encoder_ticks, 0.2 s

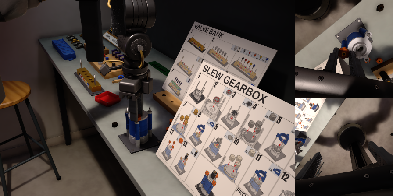R joints 141 6 -97 110 -68 47 -145, 367 -19 444, 0 0 -100, -25 -97 0, 110. L joints 100 50 -116 125 -72 -5 136, 416 326 120, 0 0 -100, 46 89 0, 25. Torso joints 782. Camera 385 -447 567, 7 89 -46, 100 -9 -1
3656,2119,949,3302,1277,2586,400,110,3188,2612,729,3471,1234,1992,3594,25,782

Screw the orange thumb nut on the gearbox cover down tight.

3656,2120,950,3303,1278,2586,400,110,3188,2612,730,3472,1233,1992,3598,0,782
